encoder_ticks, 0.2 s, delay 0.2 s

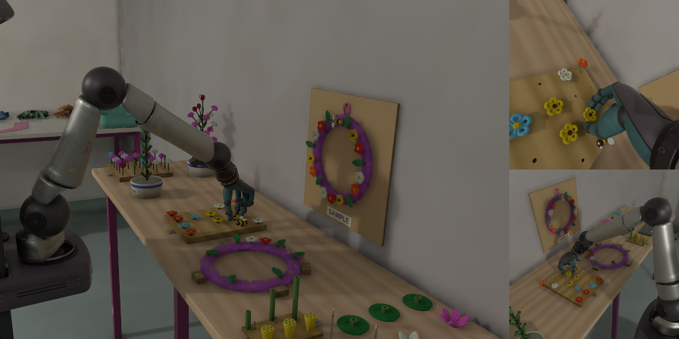R joints 32 27 27 99 20 27 -51, 587 -16 37, 0 0 -100, 90 44 0, 29, tips 15 25 125, 24 69 126, 6 69 125, -10 40 66, -21 39 60. Torso joints 467. Base. Camera -92 -1206 557, 51 82 -26, 85 -52 3
2408,2356,2357,3174,2270,2358,1465,29,15,25,125,24,69,126,6,69,125,-10,40,66,-21,39,60,467,0,0,2048

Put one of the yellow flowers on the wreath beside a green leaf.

2410,2359,2360,3178,2272,2350,1461,12,15,29,123,24,65,126,6,64,125,-10,40,66,-21,39,60,467,0,0,2048
